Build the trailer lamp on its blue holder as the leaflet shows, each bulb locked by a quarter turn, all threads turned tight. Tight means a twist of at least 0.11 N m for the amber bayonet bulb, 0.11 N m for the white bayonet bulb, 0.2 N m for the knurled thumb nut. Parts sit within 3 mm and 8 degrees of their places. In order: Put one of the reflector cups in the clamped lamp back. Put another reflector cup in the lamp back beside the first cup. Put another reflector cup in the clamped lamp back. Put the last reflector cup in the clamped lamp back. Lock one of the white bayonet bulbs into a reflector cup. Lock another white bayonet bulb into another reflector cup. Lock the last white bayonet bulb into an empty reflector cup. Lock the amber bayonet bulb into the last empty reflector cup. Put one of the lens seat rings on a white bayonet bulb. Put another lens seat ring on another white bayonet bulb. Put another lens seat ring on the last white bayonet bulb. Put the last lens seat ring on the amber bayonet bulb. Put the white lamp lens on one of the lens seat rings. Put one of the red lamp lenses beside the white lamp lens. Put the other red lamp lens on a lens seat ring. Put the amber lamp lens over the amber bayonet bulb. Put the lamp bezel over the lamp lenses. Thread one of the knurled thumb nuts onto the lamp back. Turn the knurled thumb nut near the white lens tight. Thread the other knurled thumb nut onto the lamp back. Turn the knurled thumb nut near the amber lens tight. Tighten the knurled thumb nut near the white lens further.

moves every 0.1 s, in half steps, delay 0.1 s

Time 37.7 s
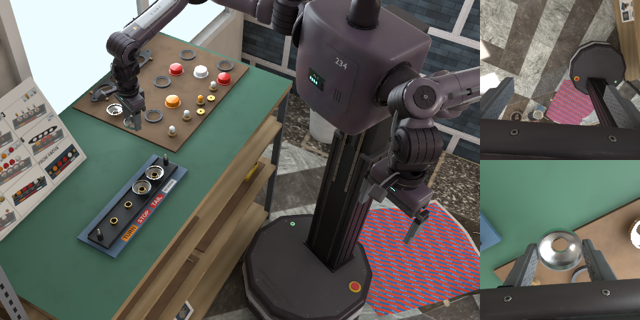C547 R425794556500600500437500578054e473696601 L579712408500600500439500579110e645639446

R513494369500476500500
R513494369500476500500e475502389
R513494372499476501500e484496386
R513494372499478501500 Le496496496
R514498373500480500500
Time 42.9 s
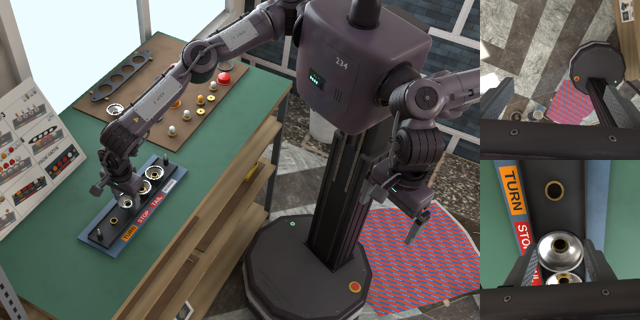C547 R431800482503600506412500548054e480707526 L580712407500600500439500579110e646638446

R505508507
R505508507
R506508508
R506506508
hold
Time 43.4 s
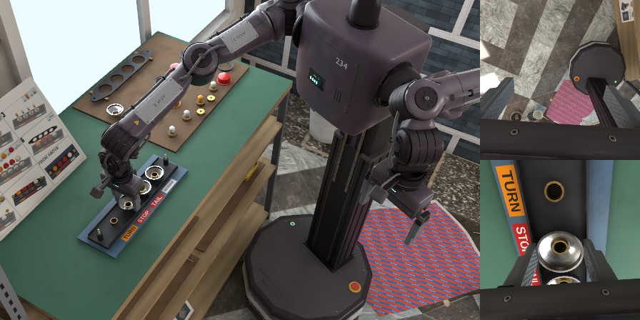C547 R431803482503600506412500548054e480709526 L579712407500600500439500579110e646638446

hold
hold
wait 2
R508498509
hold
hold
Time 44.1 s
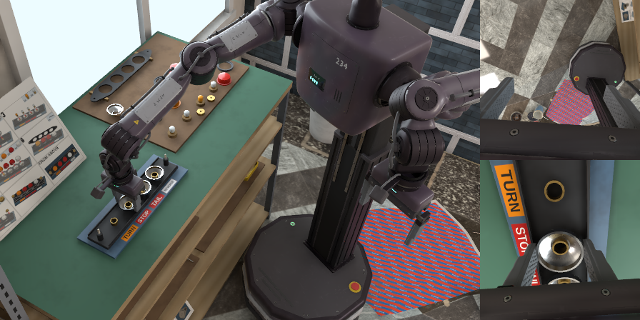C547 R431803482503600506412500548054e480709527 L579712407500600500439500579110e646638446

hold
R508498509501500499512
hold
hold
hold
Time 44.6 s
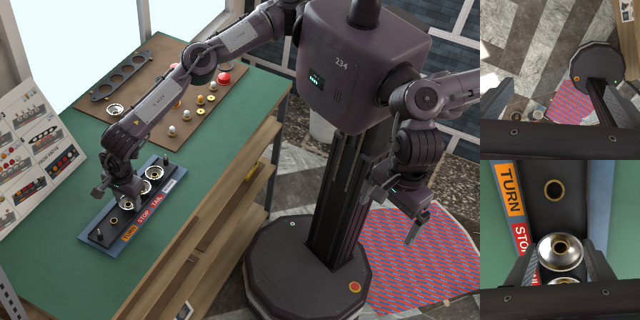C547 R431803483503600506412500548054e480709527 L579712407500600500439500579110e646638446

hold
hold
R503498505
R503490505
R504476504
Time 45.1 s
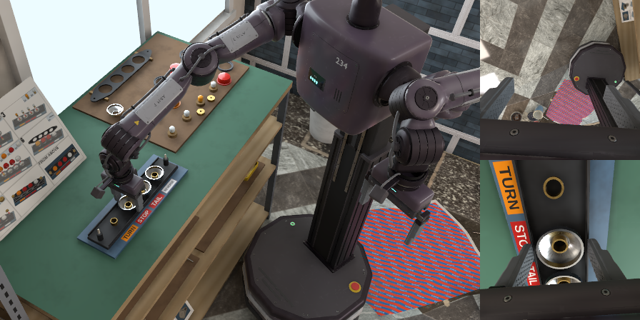C547 R431803483504600507412500548066e480709526 L579712407500600500439500579110e646638446

R500466524
R493458553500500500504
R483466584
R476484610497500500500
R473496623e468482616
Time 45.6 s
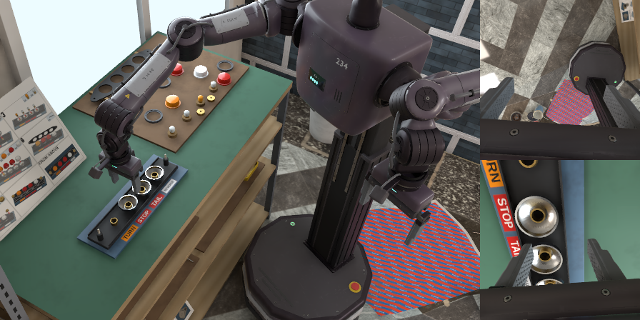C547 R428795496503600507412500548066e470701543 L580712407500600500439500579110e646638446

R472500628497500500500e482484607 Le493498496
R473500626497500500500e494490599
R470500626496500502500
R472504628
R470500626497500503500
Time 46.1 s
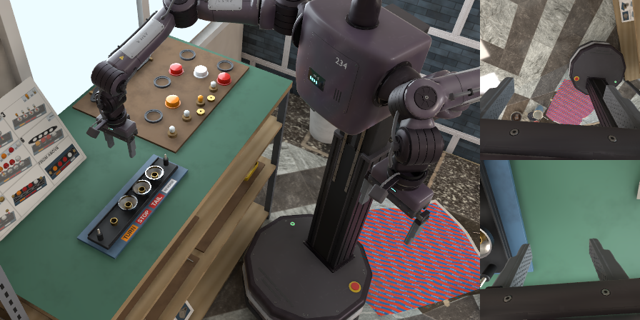C547 R419796531502600503412500548070e466698575 L579712407500600500439500579110e646639446

R470502626497500503500
R470502626496500502500
R472500625
R472500625499500501500e515496537
R475506612e510500522
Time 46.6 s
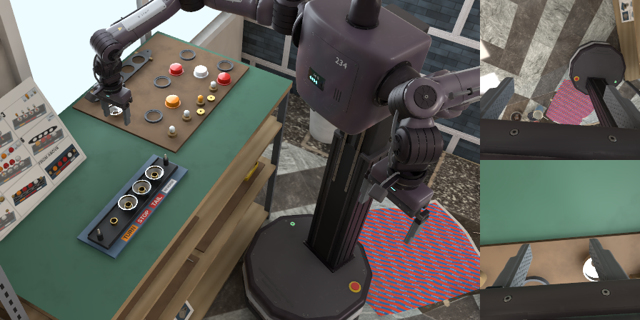C547 R411796563501600501412500547070e470697596 L579712408500600500439500579110e646638446

R478510593e505506507
R487518563
R494522527
R502518507
hold
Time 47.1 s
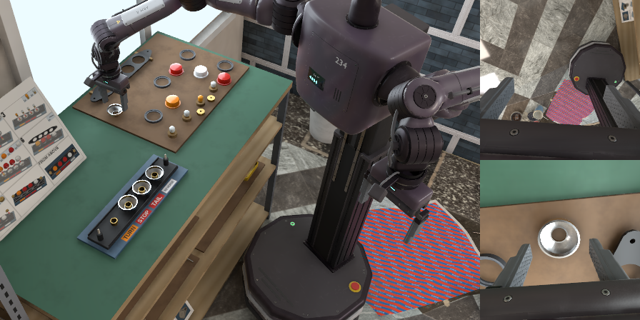C547 R406801584501600500412501547070e472699598 L579712408500600500439500579110e645638446

hold
R503496500499500501500
hold
R503498497
R501500493
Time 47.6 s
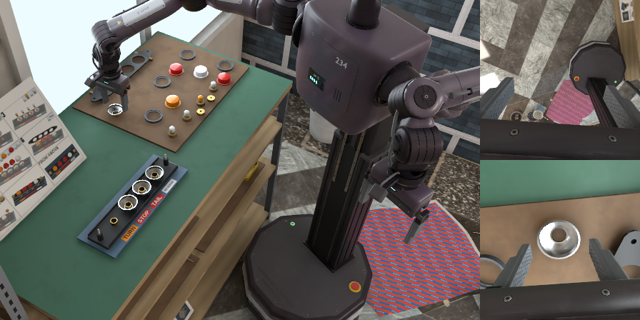C547 R406802584500600500412500547070e472699599 L579712408500600500439500579110e646638446

R501504490
R501508493
R503512497
R503514500
R503514500
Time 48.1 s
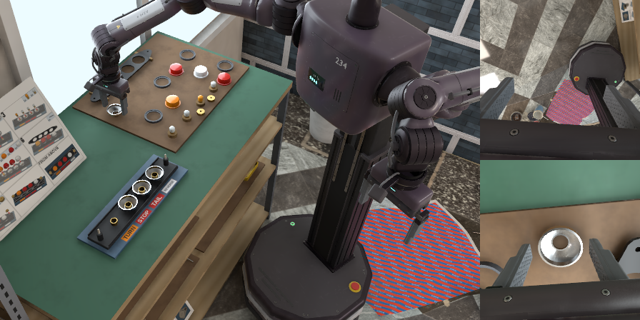C547 R405804583500600500412500547070e471701597 L579712407500600500439500579110e645638446

hold
R503500500
R503498500500500500478
hold
hold
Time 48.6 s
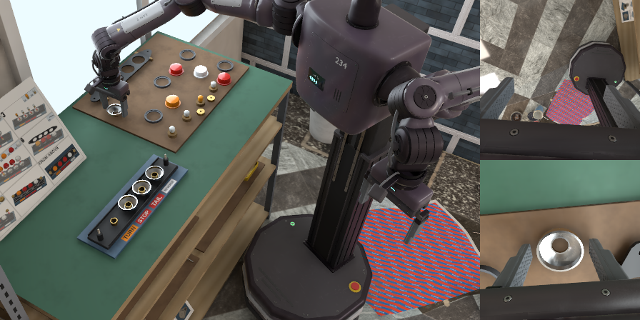C547 R405806583500600500412500547070e471702596 L579712408500600500439500579110e645638446

hold
hold
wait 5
R501496499
R501496496
R503496494
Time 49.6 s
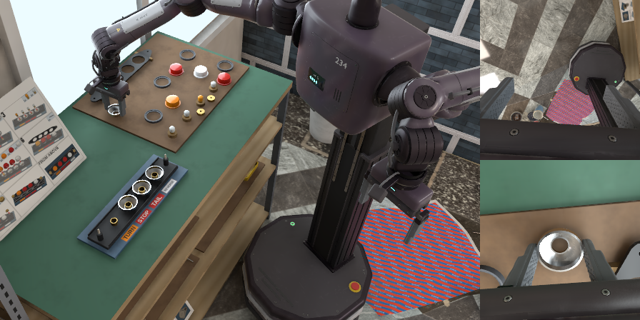C547 R405806583500600500412500547054e471702596 L579712408500600500439500579110e645638446

hold
hold
R503498497
R506494487
R513488474
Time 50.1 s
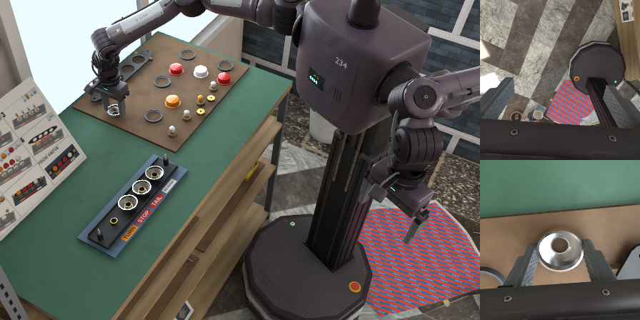C547 R405806581500600500412500547054e471702595 L579712408500600500439500579110e645638446

R521480449
R530474425
R537468402
R540462386e489480474
R543460380
